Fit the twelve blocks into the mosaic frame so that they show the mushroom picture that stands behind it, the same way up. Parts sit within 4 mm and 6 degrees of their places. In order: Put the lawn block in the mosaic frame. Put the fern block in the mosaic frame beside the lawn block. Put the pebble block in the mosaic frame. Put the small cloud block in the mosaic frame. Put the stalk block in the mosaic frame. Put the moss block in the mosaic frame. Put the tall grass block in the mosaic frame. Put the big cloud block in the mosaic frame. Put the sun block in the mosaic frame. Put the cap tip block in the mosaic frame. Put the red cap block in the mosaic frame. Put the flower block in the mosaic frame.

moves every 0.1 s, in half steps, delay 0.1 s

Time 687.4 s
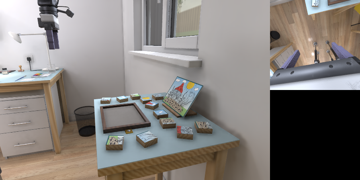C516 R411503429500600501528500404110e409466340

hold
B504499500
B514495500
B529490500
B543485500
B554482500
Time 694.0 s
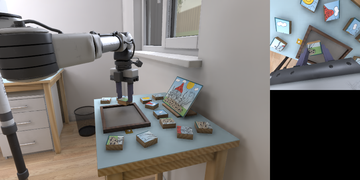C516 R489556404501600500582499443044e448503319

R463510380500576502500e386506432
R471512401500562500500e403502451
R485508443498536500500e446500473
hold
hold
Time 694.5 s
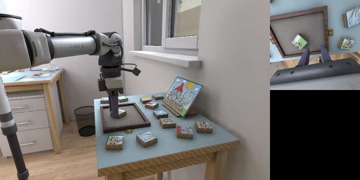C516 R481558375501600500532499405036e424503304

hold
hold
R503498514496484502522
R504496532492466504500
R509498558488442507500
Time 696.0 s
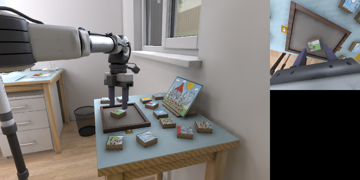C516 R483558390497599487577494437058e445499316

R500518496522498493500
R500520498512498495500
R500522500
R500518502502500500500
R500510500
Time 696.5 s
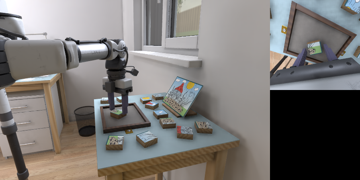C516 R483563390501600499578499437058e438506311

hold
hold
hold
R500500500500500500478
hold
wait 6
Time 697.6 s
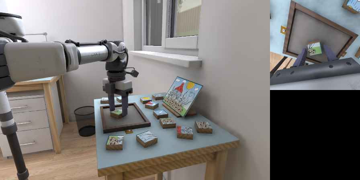C516 R483564390501600500578499437049e437507311

hold
hold
R500486500
R500464500
R497454490500510500500
R495462474500526500500e477476485
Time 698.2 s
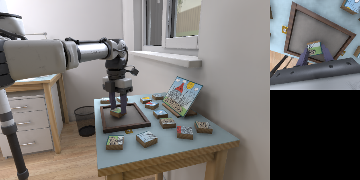C516 R483562390501600500578499437044e437505311

R491482448500552500500e454486472
R490500422500578500500e430494464
R488512419500582500500e428504466
R491518436500562500500e443506475
R494516464500536500500
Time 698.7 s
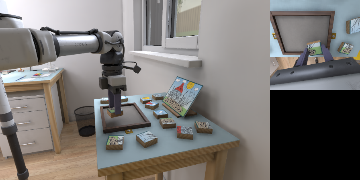C516 R482557378501600500546499411044e425503304

hold
R500500496500504500500
hold
R500500500
hold
R500504502
R500508502
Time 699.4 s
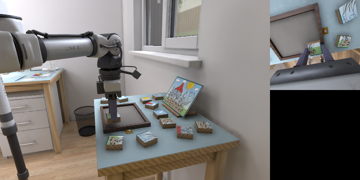C516 R481559371501600500525500403044e421504303

R500510502
R500510500
R500510500
R500512500
R498510496
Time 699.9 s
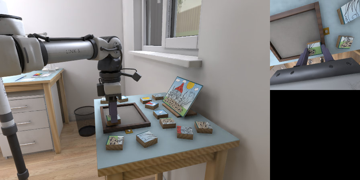C516 R481561371501600500525500403044e421505303

R498508494
R496508494
R498508496
hold
hold
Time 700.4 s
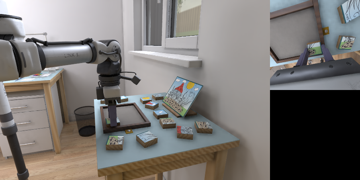C516 R480564370501600500525500403044e420506302

hold
R498500500500500500514
hold
hold
hold
R500494500
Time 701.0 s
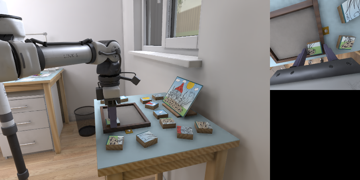C516 R480564370501600500525500403058e419506302

R500478500
R508466494500498500500
R523468483500494500500
R544480464500488500500
R573490442500478500500e514490505
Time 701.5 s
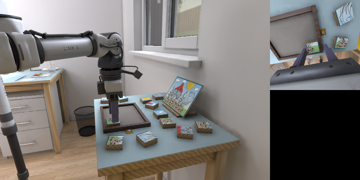C516 R483558368501600500528500404058e420504302

R592498425500472500500e523492509
R598506421500470500500e531498512
R586514429498474500500e533506510
R563516448498480500500e529506512
R538512468498488498500
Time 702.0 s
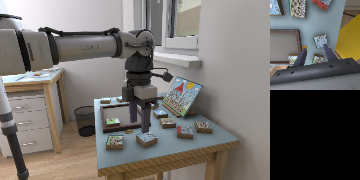C516 R504559351500600500548500412058e425504304

R517508485
hold
R502500500500500500500
R500500500
hold
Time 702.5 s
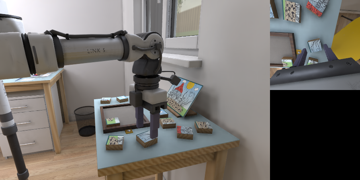C516 R508560348501600499551499414058e427504305

R500510502
R500522502
R500528500
R500524500
R500512500
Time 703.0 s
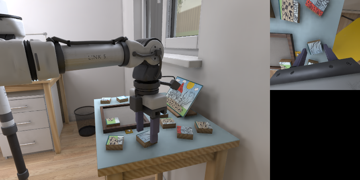C516 R508563348501600499551499414058e428506305

hold
R500500500
hold
hold
R500500500500500500478
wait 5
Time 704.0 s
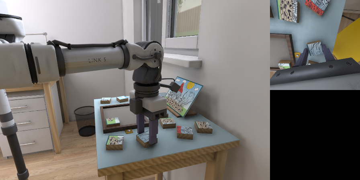C516 R508565349501600499551499414048e428507306

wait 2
R500492500
R500470500500500500490
R498452502500492500500e500470498
R496454506500478500500
R491468513500454500500
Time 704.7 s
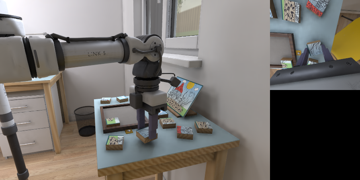C516 R508560349501600499553499415044e428505305

R485482525500426500500
R482488531500404500500e500498500
R480494533500394502500e500496500
R480496533500392502500e498496498
R480500533500392500500e500500500
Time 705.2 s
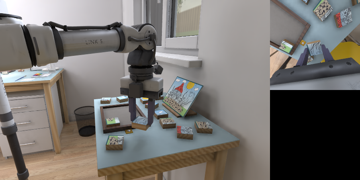C516 R504555354501600499593499464044e427502305

R480498533500392500500e502504500
R480500533500392500500e500504500
R480500535500392500500e504502502
R480500535500394500500e506502502
R480500533500394502500e508504504
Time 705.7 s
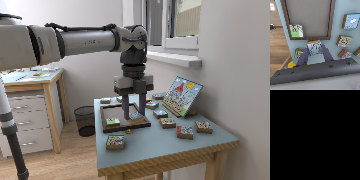C516 R499555362501600499589499545044e428503306

R480502533500392502500e506504502
R480506533500392500500e506504502
R480508533500396500500e506504504
R481510527500410500500
R487512521500434500500
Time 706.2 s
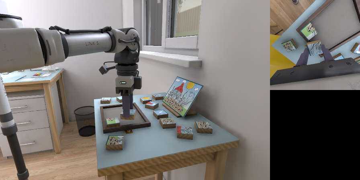C516 R494556371501600499508501600044e430503306

R493512512502460500500
R496508506500482500500
R500502502500494500500
R500500500
hold
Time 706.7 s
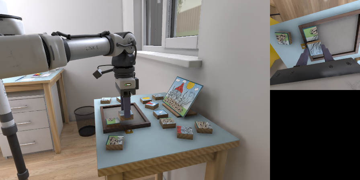C516 R492558374501600500475501597044e430505307

hold
R500502500
R500506500
R500510500
R500510500
R500510500
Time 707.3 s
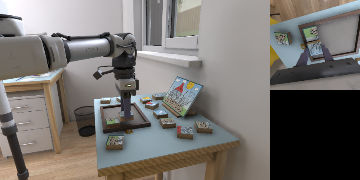C516 R492559374501600500475501597044e430506307

R500510500
R498510500
R498510500
R498510498
R498510494
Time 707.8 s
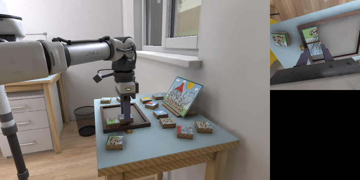C516 R491562374501600500475501597044e430508307

R498508494
R498508496
hold
hold
hold
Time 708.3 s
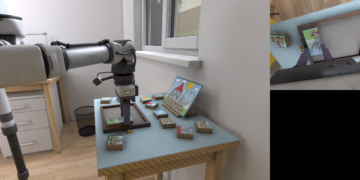C516 R491564373501600500475501597044e429509306

R498502498500500500514
hold
hold
R498500498500500502500
hold
hold
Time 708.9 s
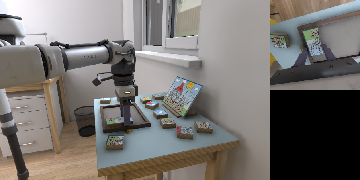C516 R491564373501600500475500597058e429509306

R500496502
R500480500
R506466500500504500500e506474502
R522468495500520500500
R546478491500540500500
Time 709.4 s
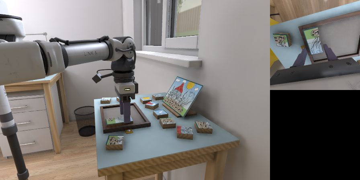C516 R491560373501600500476500597058e429507306

R577486488500568500500
R601492484500590500500
R613496484500600500500e566492542
R615498482500602500500e562490543
R615500482500602498500e565490549
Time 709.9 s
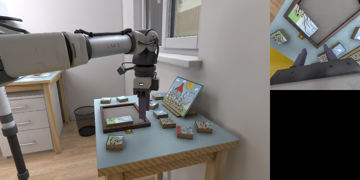C516 R511557370500600500534500594058e440505313

R615504482500602498500e567496554
R615504482498602498500e567498560
R613506482498602500500e568500568
R611510482500598500500e568502576
R601514484500588498500e562502579
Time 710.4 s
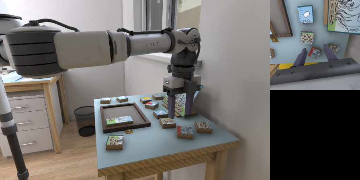C516 R539556366500600500594500533058e457503328

R573516488498566498500
R546516492498542498500
R522510495
R508504498500506498500
hold
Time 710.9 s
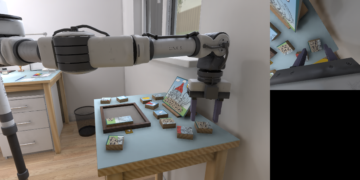C516 R556559364501600500599499484058e467504342

hold
R500512502500496500500
R498524502
R498530502500496500500
R498522500
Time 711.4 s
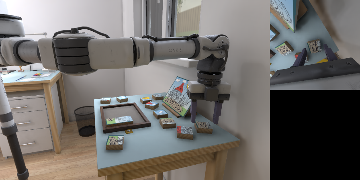C516 R556561364501600500599499485058e467505342

R500512500
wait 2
R500500500
hold
R500500500500500500478
hold
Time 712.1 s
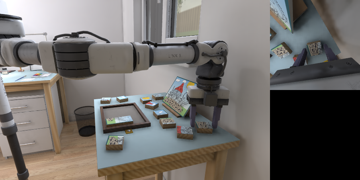C516 R556565364502600500599498486058e467507341

hold
hold
hold
hold
R500486500
R500464500
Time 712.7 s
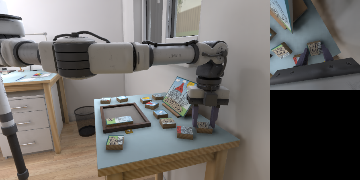C516 R556565364501600500599498486044e467507341

R488450503500498500500
R466458508500496500500e480476467
R435472516500490500500e461484440
R397482524500484500500e442492421
R372492531500482502500e427504414
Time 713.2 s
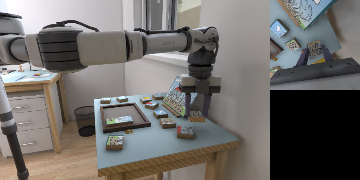C516 R549556366502600500599498489044e463502335

R362494534500480502500e426504422
R362496536500480502500e428504434
R362498536500478502500e431502442
R362500536502480502500e435504451
R362502536502480502500e438506459
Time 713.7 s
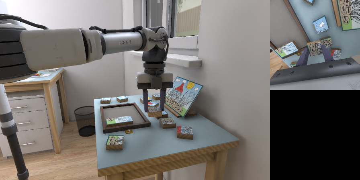C516 R513555374502600499600498508044e445503316

R364506535502480502500e440510463
R370510535500480502500e448510471
R389514528500484502500e459514480
R421516520500488502500e471512486
R457512512
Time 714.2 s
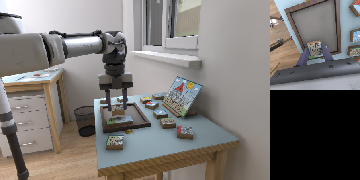C516 R482557381501600500597499523044e431505307

R482508505500496502500
hold
R500500500
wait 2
R500504500
R500508500
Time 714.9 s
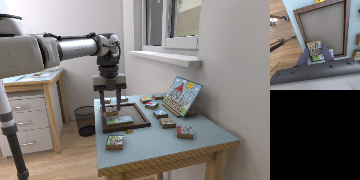C516 R478558382501600500597500525044e429506306

R500510500502500500500
R500510500
R500510500
R500510500
R502510500
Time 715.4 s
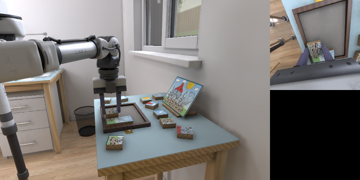C516 R478561382501600501597499525044e428508306

R500510500
R498510498
R496510494
R496508494
R498506496
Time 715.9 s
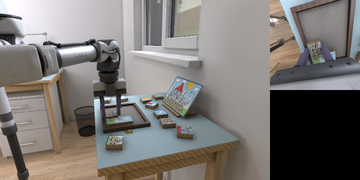C516 R477563382501600501597499525044e427509306

hold
hold
hold
R500500500500500500514
hold
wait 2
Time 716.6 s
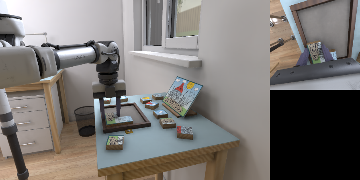C516 R477564381501600501597499526049e427510305

hold
hold
R500492500
R500476498
R508466500
R528470504
